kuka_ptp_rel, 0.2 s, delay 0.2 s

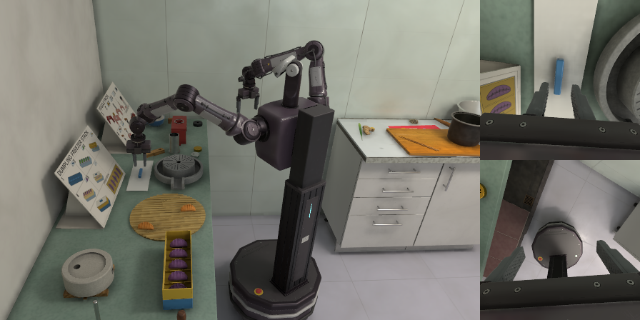R joints 162 7 -143 108 -31 58 -172, 439 -63 243, 0 0 -100, 0 -100 0, 110. L joints -35 133 -6 80 -45 41 -101, 462 568 72, 0 0 -100, -51 -86 0, 34. Torso joints 646. Base. Camera -1107 1190 1055, 68 -54 -50, -59 -80 6

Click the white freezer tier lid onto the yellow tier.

R: PTP_REL {A1 -0.05, A2 -0.06, A3 0.00, A4 -0.08, A5 0.01, A6 0.03, A7 0.00}
L: PTP_REL {A1 -2.45, A2 -0.63, A3 0.76, A4 -0.73, A5 1.47, A6 -0.77, A7 0.11}
